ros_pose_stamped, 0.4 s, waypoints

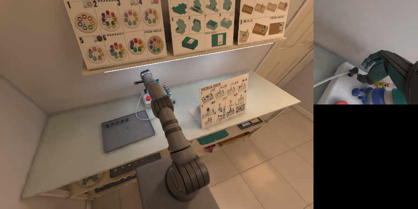R 728 -24 119, -1 -1 -100, 96 -28 0, 27, tips 12 20 104, 20 59 105, 6 59 105. Base. Head -19 49. Camera 14 133 735, 63 -21 -75, -32 -95 0
pose: {position: {x: 0.7281, y: -0.0243, z: 0.1190}, orientation: {x: 0.801, y: 0.599, z: -0.005, w: 0.002}}
gripper: {position: 0.0265}
thumb: {thumb_x: 0.0124, thumb_y: 0.0197, thumb_z: 0.1039}
index: {index_x: 0.0199, index_y: 0.0591, index_z: 0.1051}
middle: {middle_x: 0.0057, middle_y: 0.0586, middle_z: 0.1050}
base: {forward: 0.0000, left: 0.0000, turn_left: 0.000}
head: {pan: -0.329, tilt: 0.849}

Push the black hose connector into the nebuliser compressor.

pose: {position: {x: 0.7269, y: -0.0151, z: 0.1196}, orientation: {x: 0.781, y: 0.625, z: -0.002, w: 0.000}}
gripper: {position: 0.0151}
thumb: {thumb_x: 0.0125, thumb_y: 0.0244, thumb_z: 0.1039}
index: {index_x: 0.0199, index_y: 0.0536, index_z: 0.1051}
middle: {middle_x: 0.0057, middle_y: 0.0505, middle_z: 0.1050}
